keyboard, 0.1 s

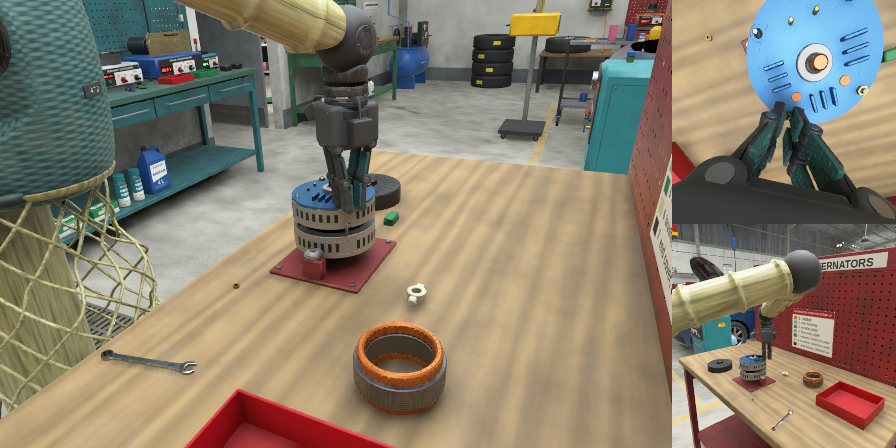R 9 274 685, 0 100 0, 89 0 46, 9. Camera 424, -2 42 91, 100 4 0

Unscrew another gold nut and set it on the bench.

> d2 w2 q11 x3
